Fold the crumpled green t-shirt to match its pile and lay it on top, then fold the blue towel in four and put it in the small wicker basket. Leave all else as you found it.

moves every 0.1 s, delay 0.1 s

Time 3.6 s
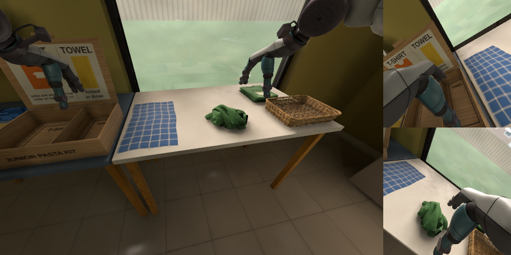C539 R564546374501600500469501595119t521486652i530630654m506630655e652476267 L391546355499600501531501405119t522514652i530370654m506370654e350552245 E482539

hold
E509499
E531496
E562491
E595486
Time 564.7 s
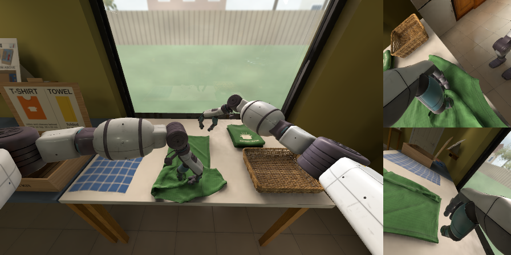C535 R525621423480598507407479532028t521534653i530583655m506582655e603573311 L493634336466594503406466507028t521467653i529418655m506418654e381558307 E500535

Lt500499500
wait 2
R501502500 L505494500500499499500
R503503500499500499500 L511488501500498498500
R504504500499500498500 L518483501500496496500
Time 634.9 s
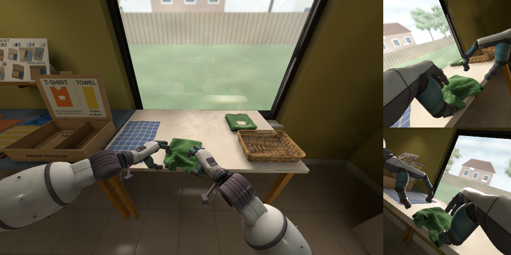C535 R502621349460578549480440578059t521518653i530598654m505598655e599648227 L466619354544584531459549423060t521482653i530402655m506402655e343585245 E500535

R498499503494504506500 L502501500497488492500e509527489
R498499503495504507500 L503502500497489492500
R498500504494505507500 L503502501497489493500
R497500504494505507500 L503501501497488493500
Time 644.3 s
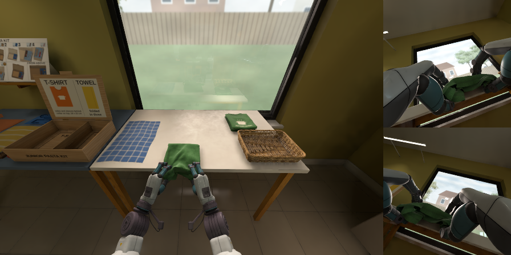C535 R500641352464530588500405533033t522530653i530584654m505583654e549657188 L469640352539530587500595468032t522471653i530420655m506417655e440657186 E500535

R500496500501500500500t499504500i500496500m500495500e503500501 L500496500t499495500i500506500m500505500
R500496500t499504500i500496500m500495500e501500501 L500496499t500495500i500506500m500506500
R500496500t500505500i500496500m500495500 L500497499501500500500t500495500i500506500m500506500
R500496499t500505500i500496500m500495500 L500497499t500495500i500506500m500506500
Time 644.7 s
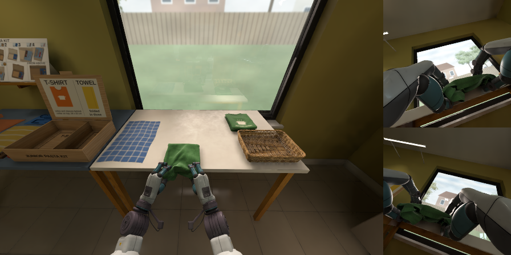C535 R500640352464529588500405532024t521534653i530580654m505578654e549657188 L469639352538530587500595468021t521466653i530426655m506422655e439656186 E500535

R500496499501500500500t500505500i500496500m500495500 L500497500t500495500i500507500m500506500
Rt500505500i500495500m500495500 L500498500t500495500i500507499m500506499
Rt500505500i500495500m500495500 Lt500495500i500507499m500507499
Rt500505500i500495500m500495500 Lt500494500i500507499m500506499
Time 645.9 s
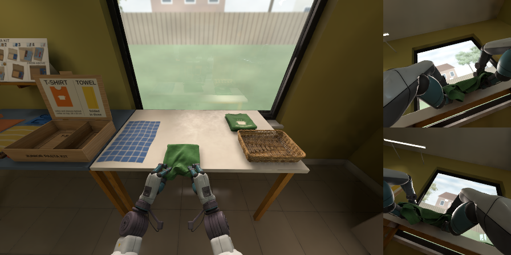C535 R500637351463528589500405531003t522542655i530566655m506564656e550657187 L469636351538529588500595469001t522458654i533439655m505434655e438656185 E500535

R500495495t503533488i499481492m501488494 L500494495i495517492
R500495496 L500495496t503469489
R500496497 L500497497
hold
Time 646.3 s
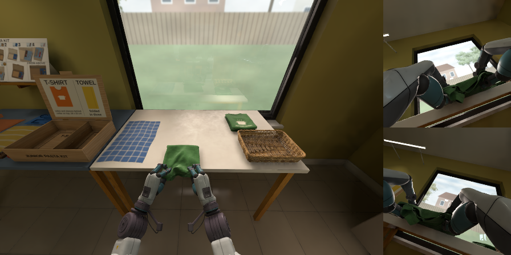C535 R500635349464529589500405531001t522544654i531567655m506564656e551657186 L469634349539529588500595469001t520458654i530439654m505436654e437656183 E500535

Li499518492
hold
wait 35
R500499500499500500500 L500499500
R500494501496500500500 L499493501497500500500
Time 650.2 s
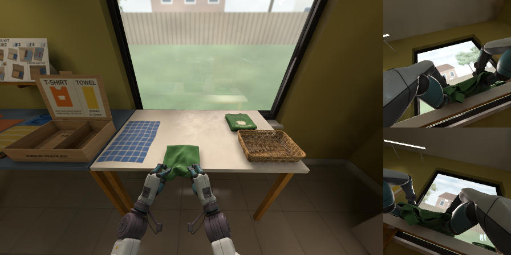C535 R500635349464529589500405531001t523544655i532567655m506564656e551657185 L469634349539529588500595469000t521459654i532440654m505436654e437656183 E500535

R500487502493500500500 L499487502493500500500
R500483503492500500500 L499484503491500500500
R500483503491500500500 L499483504491500500500
R500483504490500500500 L499482504491500500500
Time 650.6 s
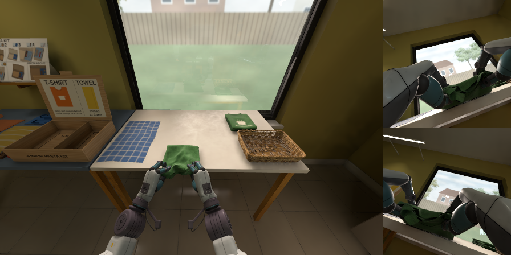C535 R500630350464537585500409540001t523544655i532567655m506564656e559657190 L469629350539537584500591459000t521459654i532440654m505436654e410651189 E500535

R500481505489500500500 L500481505490500500500
R500480506488500500500 L500480506489500500500e425465546
R500479508487500500500 L499480508487500501500e436463549
R501478510486500500500 L499479511485500501500e447462553
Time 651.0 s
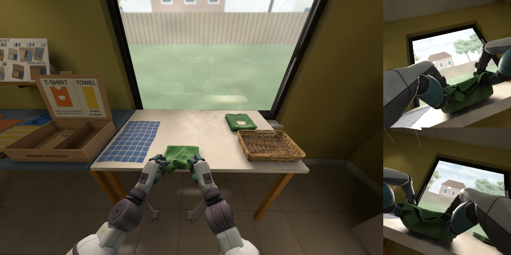C535 R500623351464549579501415553001t522544655i532566655m506564656e568658198 L469622352539548579500585448000t521459654i532440654m505436654e385641203 E500535

R501478511486500500500 L500479512485501500500
R501483511487500500500 L500483510487501500500
R500489508491499500500 L500488508491500501500
R500493503495499500500 L500493504495500501500
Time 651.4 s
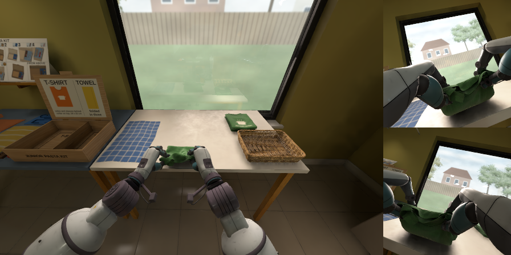C535 R500616355464564568501428569001t522543655i532566655m506564656e574657216 L469615356539564567500573431000t520459654i532440654m505437654e367626223 E500535

R500497500
hold
hold
R500500501
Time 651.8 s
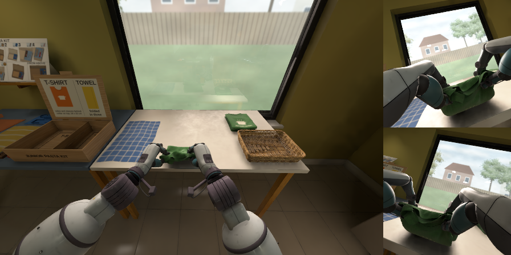C535 R500614356463567564501431572001t522543655i532566655m506563656e576656221 L469613357538567564499569428000t520459654i532440654m505437654e364623228 E500535

hold
R501500501
hold
hold
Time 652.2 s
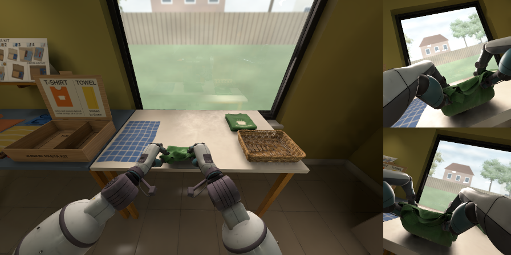C535 R500614356463567564501431572001t522543655i532566655m506563656e576656221 L469613357538567564499569428000t520459654i532440654m505437654e364623228 E500535

hold
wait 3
R500495504498500500500 L500495504498500500500
R500489509495500500500 L500489509495500500500
R500482515492500500500 L500483515492500500500
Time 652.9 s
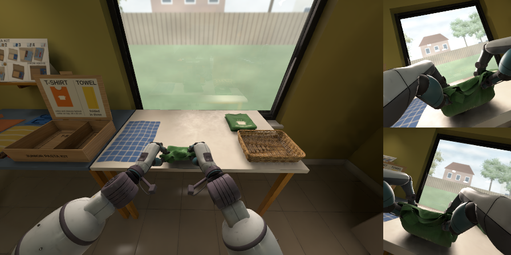C535 R500612358463569562501433574001t522543655i532566655m506563656e575655226 L469611359538569562499567426000t520459654i532440654m505437654e363621232 E500535

R500479518490500500500 L500479518490500500500
R500476519489500500500e505485556 L499475519489500500500e490471543
R501476518488500500500e514479560 L499475518488500500500
R502475518488500500500e508478557 L500474518488501500500
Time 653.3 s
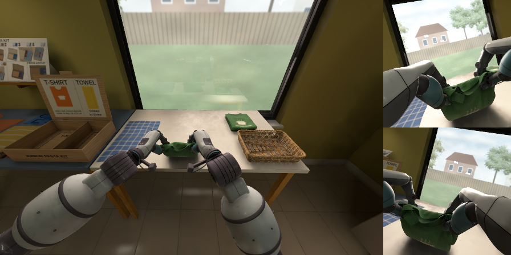C535 R500603365463578551501446584001t522543655i532566655m506563656e577649248 L469602366538578550500555416000t520459654i532441654m505437654e360610249 E500535

R501475518489500500500e496479551 L501475517489501500500
R500475518490500500500e490479546 L500475517490500501500
R500475517490500500500e491478544 L500475517490500501500
R500475516490500500500e500473544 L500474517491500500500t504468488
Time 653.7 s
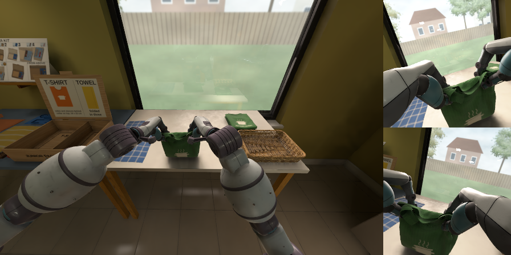C535 R500594372463584540501458591001t522543655i532566655m506563656e575643264 L469593372538584539499542409000t520459654i531441654m505437654e361603261 E500535

R501475517491500500500e509468544 L500474517491500500500
R501474517492500500500e505469541 L500474517491500500500
R501475516491500500500e496471537 L501475516491500500500
R500474516491500500500e500468535 L500475516492500500500
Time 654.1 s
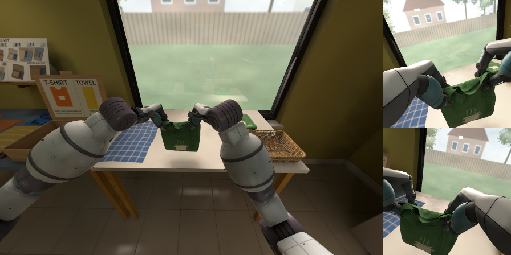C535 R500582379463589527502472596001t522543655i532565655m506563656e575627286 L469581379538589525499528404000t520459654i531441654m505437654e366593278 E500535

R499474515492500501500e507464534 L499474515492500500500
R500480512493500500500e505472526 L501479512493500500500
R502486509495500500500 L501485508495500500500
R501492505 L500492504
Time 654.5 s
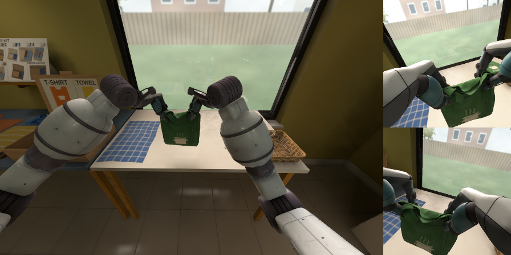C535 R500573384463591517502482598001t522543655i532565655m506563656e576615297 L469572384538591516499518402000t520459654i531441654m505437654e370586287 E500535

R500497501
hold
hold
R500500500
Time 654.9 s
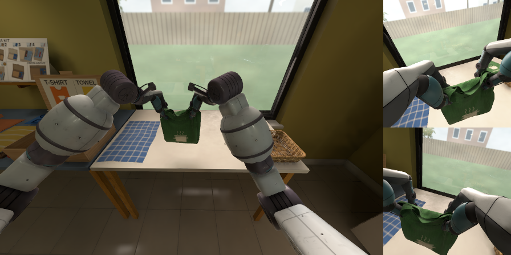C535 R501572385463591517502482598001t522543655i532565655m506563656e576615298 L469572385538591516499517402000t520459654i531441654m505437654e370586287 E500535

hold
hold
R500500499 L500500500
hold
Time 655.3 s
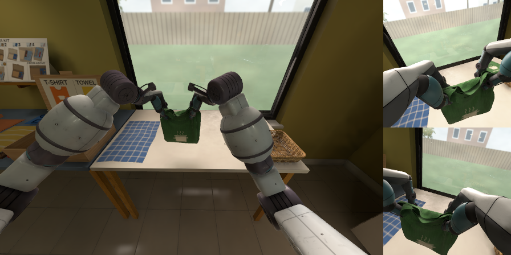C535 R500573384463591517502482598001t522543655i532565655m506563656e576615298 L469572385538591516499517402000t520459654i531441654m505437654e370586287 E500535

R500500499
hold
hold
hold
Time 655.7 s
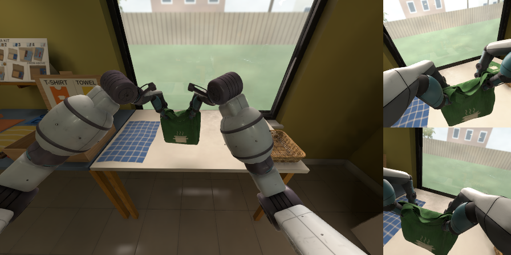C535 R500573384463591517502482598001t522543655i532565655m506563656e576615298 L469572385538591516499517402000t520459654i531441654m505437654e370586287 E500535

hold
hold
hold
hold
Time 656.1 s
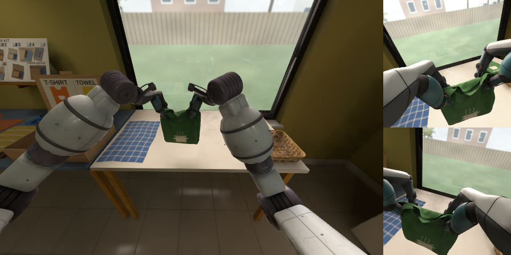C535 R500573384463591517502482598001t522543655i532565655m506563656e576615298 L469572385538591516499517402000t520459654i531441654m505437654e370586287 E500535

hold
hold
hold
hold
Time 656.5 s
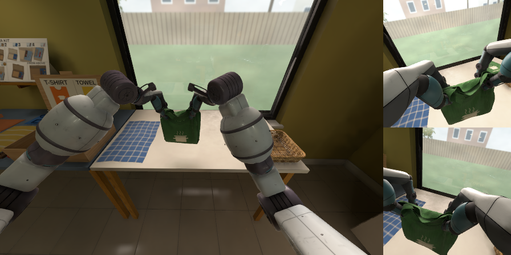C535 R500573384463591517502482598001t522543655i532565655m506563656e576615298 L469572385538591516499517402000t520459654i531441654m505437654e370586287 E500535

hold
hold
hold
R500499500e506496502
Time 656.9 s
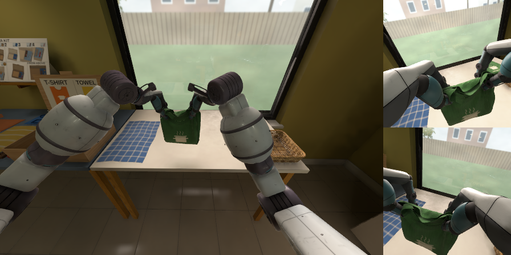C535 R500573384463591517502482598001t522543655i532565655m506563656e576615298 L469572385538591516499517402000t520459654i531441654m505437654e370586287 E500535

Re522487504
R500500500e534479506
R500500500499499500500e537476506
Re536474505
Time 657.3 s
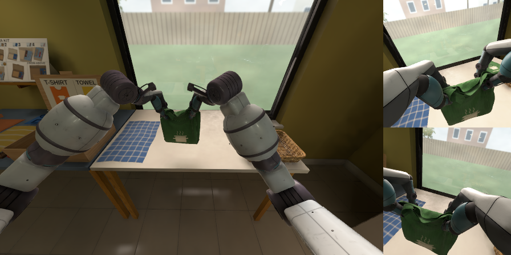C535 R500572384463591517502482598001t522543655i532565655m506563656e584610299 L469572385538591516499517402000t520459654i531441654m505437654e370586287 E500535

Re536472504
R500501499e535471503
Re532470503
Re530468503
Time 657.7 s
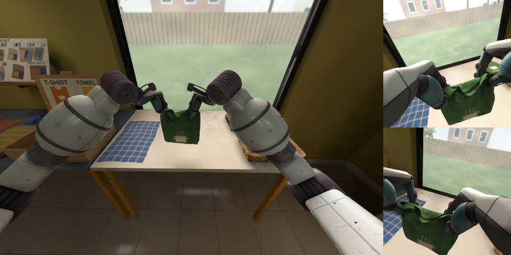C535 R500573384463592517501482598001t522543655i532565655m506563656e602595302 L469572385538591516499517402000t520459654i531441654m505437654e370586287 E500535

Re528467503
Re526467502
Re522469501
hold
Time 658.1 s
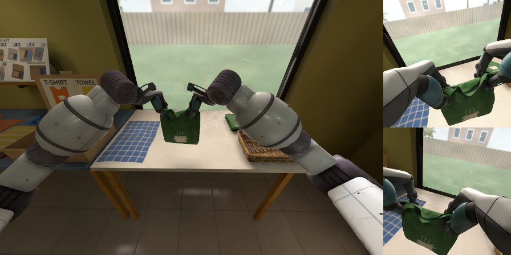C535 R500573384463591517501482598001t522543655i532565655m506563656e613581303 L469572385538591516499517402000t520459654i531441654m505437654e370586287 E500535

hold
hold
hold
hold
hold
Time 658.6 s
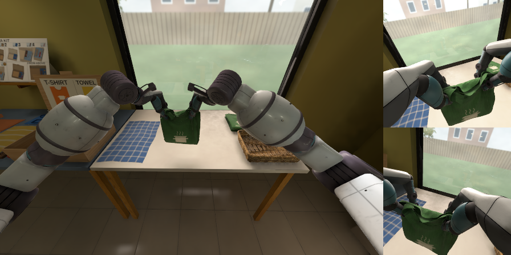C535 R500573384463591517501483598001t522543655i532565655m506563656e614580303 L469572385538591516499517402000t520459654i531441654m505437654e370586287 E500535

hold
hold
hold
hold
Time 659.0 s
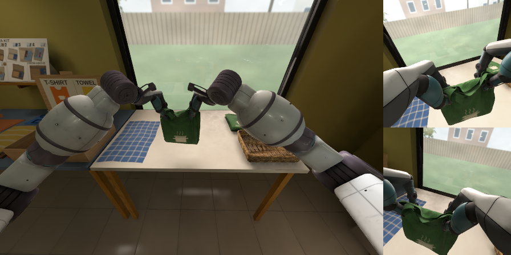C535 R500573384463591517501483598001t522543655i532565655m506563656e614580303 L469572385538591516499517402000t520459654i531441654m505437654e370586287 E500535

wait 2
B501498500
B503495500
B506492500
B508488500
